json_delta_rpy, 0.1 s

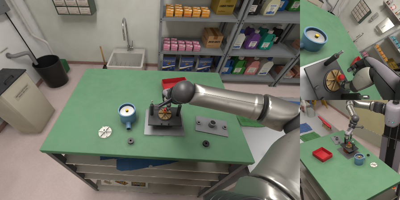R 477 -250 128, 1 0 -100, 99 -17 1, 17, tips 13 19 105, 13 61 105, 5 36 63, -8 34 56. Base. Head -22 48. Camera 123 -32 619, 62 -25 -74, -38 -93 0

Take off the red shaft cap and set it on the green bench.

{"arm": {"position": {"x": 0.7, "y": -0.1, "z": -3.8}, "grip": 0.16, "thumb": {"thumb_x": -1.0, "thumb_y": -4.6, "thumb_z": 1.0}, "index": {"index_x": -1.0, "index_y": 5.1, "index_z": 1.0}, "middle": {"middle_x": 0.0, "middle_y": 0.0, "middle_z": 2.0}, "ring": {"ring_x": 0.0, "ring_y": -1.0, "ring_z": 2.0}}}
